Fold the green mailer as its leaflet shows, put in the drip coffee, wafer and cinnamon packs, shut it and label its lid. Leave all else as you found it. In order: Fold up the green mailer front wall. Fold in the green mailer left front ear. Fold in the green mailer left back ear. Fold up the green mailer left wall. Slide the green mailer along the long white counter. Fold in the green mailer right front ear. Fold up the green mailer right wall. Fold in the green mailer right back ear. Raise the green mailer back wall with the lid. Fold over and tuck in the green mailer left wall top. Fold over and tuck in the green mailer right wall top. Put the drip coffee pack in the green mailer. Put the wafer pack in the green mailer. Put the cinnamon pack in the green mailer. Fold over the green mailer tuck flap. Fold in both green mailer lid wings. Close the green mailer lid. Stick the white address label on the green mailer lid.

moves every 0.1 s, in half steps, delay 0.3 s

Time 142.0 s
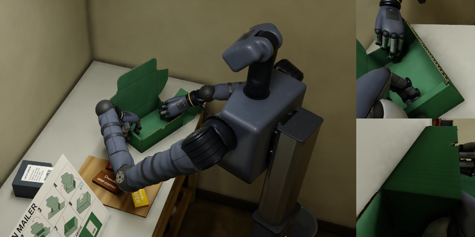C543 R493865657442563552431496428000t514540623i525553626m506550625r490543556l478542551e614819652 L461859613501600501428501431010t515464622i523439624m506439624r490458559l478459554e467822526

L496506501499500498500t502483494i498514495m500511495
Lt502481493i498515494m499512495r500500499
hold
Lt502479492i497516494m499513495r500499499l500499499
hold
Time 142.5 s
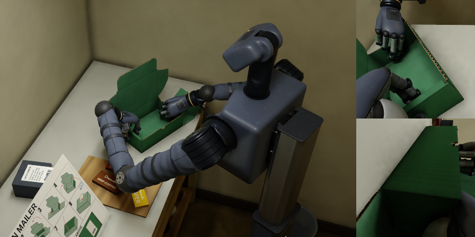C543 R493865657442563552431496428000t514540623i525553626m506550625r490543556l478542551e614819652 L461859613501600502428502431008t516463622i524440625m506440624r490458558l478459553e467822526

Lt503477490i497517493m500514493r500499499
L497506502
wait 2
L498504501t502477490i496516493m498512494r499500499l501500499
hold
L498510501498500501500
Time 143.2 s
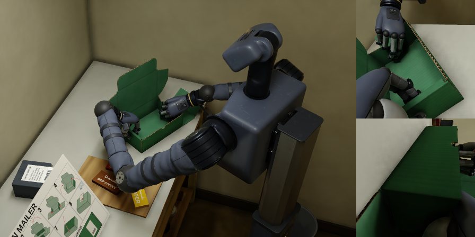C543 R493865657442563552431496428000t514540623i525553626m506550625r490543556l478542551e614819652 L460859613501600501428502431004t516462622i524443624m507443623r490457556l478458551e467822526

L498522504496500505500
L499534506493500507500
L498544504492500506500t503475489i498513495
L497552502
L496556501494500502500
R501524502 L496558501
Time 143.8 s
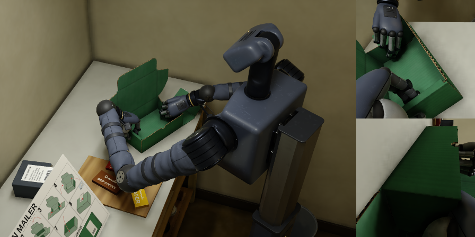C543 R493865657442563552431496428000t514540623i525553626m506550625r490543556l478542551e614819652 L461859613497600500428498431003t515462622i522444623m507444622r489457556l478458551e467822527

hold
L496556498
hold
hold
R499526503499498498500
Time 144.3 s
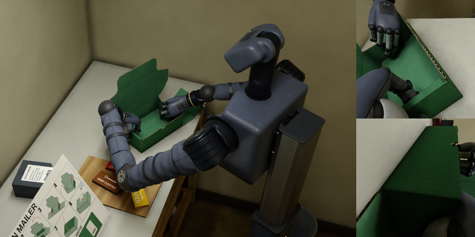C543 R493865657442563553431497428000t514540623i525553626m506550625r490543556l478542551e613819652 L461861614495600500428496431003t516464623i522446623m507446621r489457554l478458550e467822527

R498528504498498497500
R497530507498498497500
R497532507497498495500
hold
hold
hold
